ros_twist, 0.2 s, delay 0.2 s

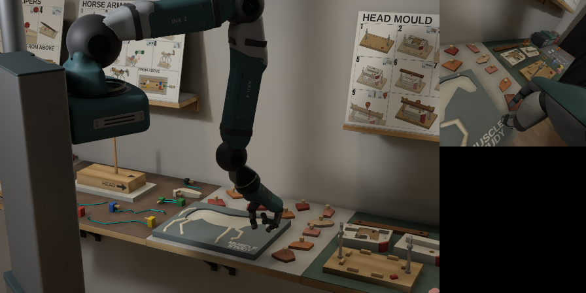R 457 -52 81, 1 34 -94, 76 -61 -21, 10, tips 15 29 125, 15 65 126, 6 43 74. Camera -473 -1338 820, 50 81 -31, 84 -54 -2

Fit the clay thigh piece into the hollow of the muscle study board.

twist: {linear: {x: 0.056, y: -0.100, z: -0.058}, angular: {x: -0.61, y: -0.05, z: 0.71}}
gripper: {position: 0.010}
thumb: {thumb_x: 0.000, thumb_y: 0.000, thumb_z: 0.000}
index: {index_x: 0.000, index_y: 0.000, index_z: 0.000}
middle: {middle_x: 0.000, middle_y: 0.000, middle_z: 0.000}
